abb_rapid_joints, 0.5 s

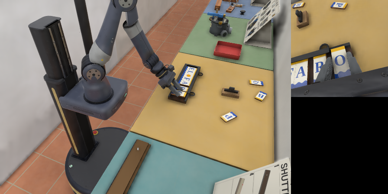R joints -34 34 122 -121 30 -29, 466 153 45, 74 -3 -68, -3 -100 1, 36. Torso joints 499. Base. Camera 635 -730 795, -28 69 -67, 93 37 -1
MoveAbsJ [-33.5,33.7,121.8,-121.3,30.5,-29.4], vmax, fine, tool0;
g_MoveTo 36.1;
Set_torso [499.3];
Set_base [0.0,0.0,0.0];

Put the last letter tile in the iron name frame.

MoveAbsJ [-33.6,35.8,121.8,-124.1,31.7,-26.0], vmax, fine, tool0;
g_MoveTo 51.6;
